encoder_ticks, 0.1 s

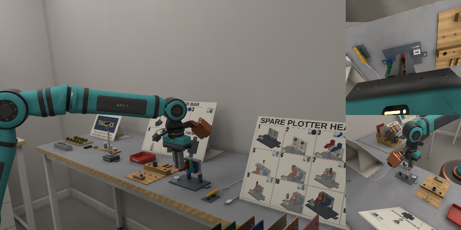R joints 11 16 86 0 77 -28, 806 -139 84, 2 0 -100, -29 96 -1, 11. Camera 286 -1141 491, 45 88 -18, 88 -46 -8
2169,2226,3029,2051,2920,1734,11

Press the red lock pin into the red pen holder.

2169,2227,3026,2051,2925,1734,0
